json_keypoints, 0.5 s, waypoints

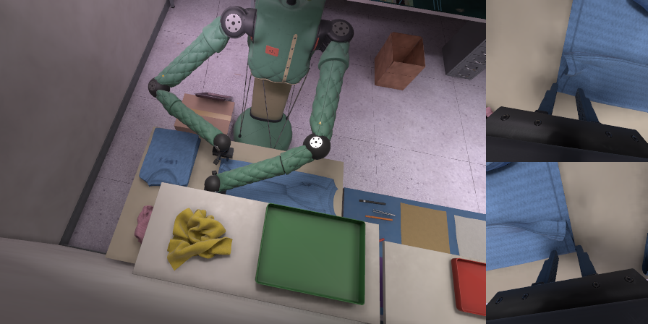R 593 -213 41, 0 0 -100, 1 -100 0, 35. L 818 -206 43, 0 1 -100, -1 100 1, 35. Camera 1159 -47 1434, -38 -3 -93, -18 98 4
{"right": {"points": [593.2, -213.0, 161.2, 593.2, -185.4, 41.2, 593.5, -240.1, 41.1]}, "left": {"points": [818.7, -206.3, 163.0, 818.0, -178.1, 43.2, 818.6, -233.1, 42.8]}}

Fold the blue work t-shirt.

{"right": {"points": [596.3, -207.0, 139.7, 596.1, -179.7, 19.7, 595.8, -234.4, 19.7]}, "left": {"points": [818.5, -207.0, 140.9, 818.7, -178.9, 21.0, 818.4, -233.8, 20.7]}}
